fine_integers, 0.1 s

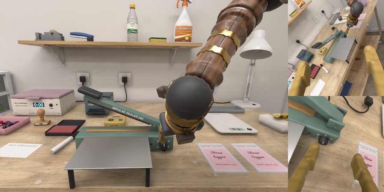R 356 -405 977, 43 -57 -70, -67 -72 18, 62. L 424 66 1219, 1 -94 -34, -94 10 -32, 100. Head -46 13. Camera 155 -67 1184, 67 -70 -24, -72 -70 1
35628,-40516,97687,24110,-8420,8903,6213,42412,6588,121882,12501,-17427,12352,10000,-7992,2323

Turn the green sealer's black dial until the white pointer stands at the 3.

33799,-40582,100122,23950,-8411,8884,7010,42416,6586,121875,12526,-17429,12367,10000,-8007,2323
